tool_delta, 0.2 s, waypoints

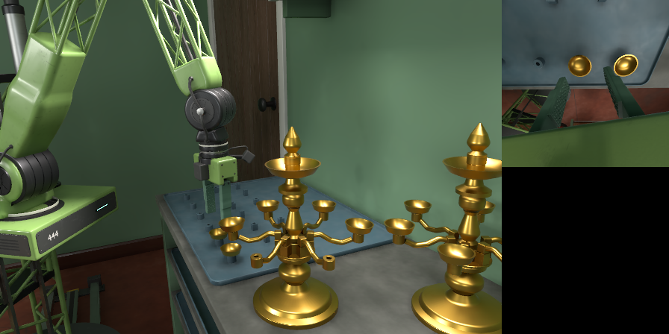R -90 327 828, 0 100 0, 58 0 -81, 58. Base. Camera 1170, -1 25 97, 100 5 0

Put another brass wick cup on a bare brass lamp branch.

R504491520500500498500 B500500500
